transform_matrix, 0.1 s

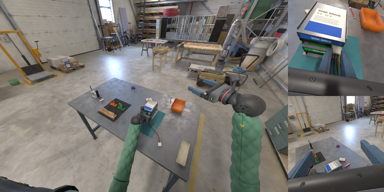R 640 -193 504, 75 65 -7, 66 -75 10, 110. L 740 84 96, 81 -30 -50, -35 -94 0, 20. Camera 147 13 775, 78 15 -61, 18 -98 0
right matrix: -0.015 0.658 0.753 0.640 0.126 -0.746 0.654 -0.193 0.992 0.104 -0.072 0.504; gripper: 0.110
left matrix: 0.469 -0.347 0.812 0.740 -0.174 -0.938 -0.301 0.084 0.866 0.000 -0.500 0.096; gripper: 0.020

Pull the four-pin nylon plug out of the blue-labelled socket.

right matrix: -0.016 0.658 0.753 0.640 0.127 -0.745 0.655 -0.193 0.992 0.106 -0.072 0.504
left matrix: 0.475 -0.335 0.814 0.735 -0.169 -0.942 -0.289 0.083 0.864 0.000 -0.504 0.095; gripper: 0.000
